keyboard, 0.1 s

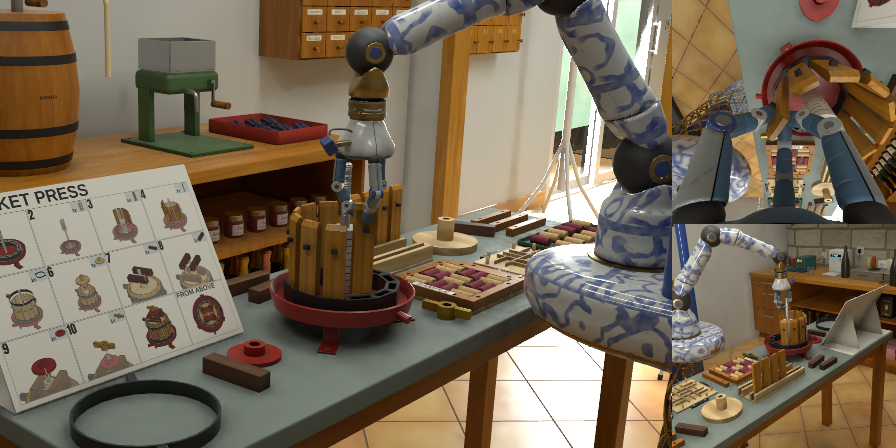R 56 350 1423, 0 100 -2, -34 2 94, 6, tips 0 -20 145, 6 4 144, -6 4 145. Base. Camera 572, 1 25 97, 100 -4 0

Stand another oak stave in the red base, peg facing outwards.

> f4 w1 x6
